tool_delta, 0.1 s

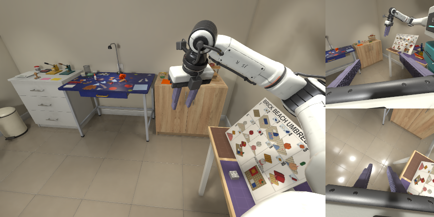R 71 279 475, -10 93 34, 96 0 29, 48. L -401 243 -6, 59 16 79, 80 -4 -59, 128. Base. Head -37 32. Camera 620, 0 53 85, 100 0 0

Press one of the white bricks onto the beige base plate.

R500501501500500500500 L500499501500500500500 B526499462
